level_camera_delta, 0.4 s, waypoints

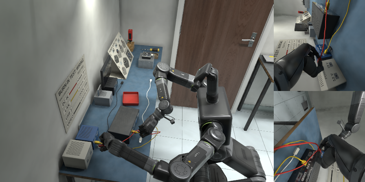R 40 1010 870, -68 71 19, -25 1 -97, 2, tips 18 34 107, 19 57 107, 7 46 62, -10 43 55, -22 42 51. L -180 998 757, -69 71 12, -16 0 -99, 2, tips 18 -34 107, 19 -57 108, 7 -46 63, -10 -43 55, -23 -42 51. Base. Camera 1112, 1 62 78, 100 -2 0

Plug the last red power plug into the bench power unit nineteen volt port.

R501499502500500500498t501509495i502490493m500499501r500499500l501500500 L501498502500500500498t501490495i502510494m500500500r499501500l501500500
